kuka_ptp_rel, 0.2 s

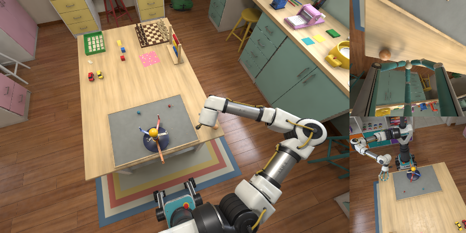R joints 137 63 -121 119 -108 87 -120, 568 -358 79, 33 -37 -87, 93 -4 37, 17, tips 0 -13 199, 14 8 199, -13 8 199. Torso joints 156. Base. Camera 262 -27 927, 40 -12 -91, -31 -95 -1

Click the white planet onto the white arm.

PTP_REL {A1 2.42, A2 -1.56, A3 3.44, A4 0.56, A5 4.74, A6 1.72, A7 -4.72}
GRIP(2.1)
